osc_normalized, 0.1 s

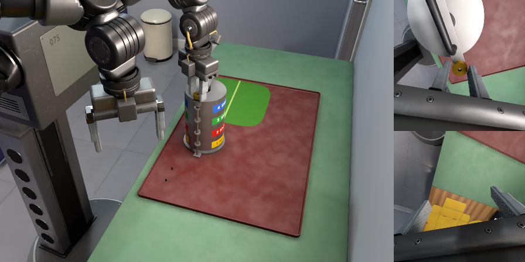R 440 -241 361, 0 0 -100, 76 65 0, 110. L 434 110 245, -1 0 -100, 90 -43 -1, 32. Base. Camera 789 -718 867, -30 70 -64, 92 40 1

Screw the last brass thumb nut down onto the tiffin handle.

[0.000, 0.000, 0.000, 0.000, 0.000, 0.000, -1.00, 0.001, 0.000, 0.002, 0.001, 0.001, 0.358, 0.42, 0.000, 0.000, 0.000]
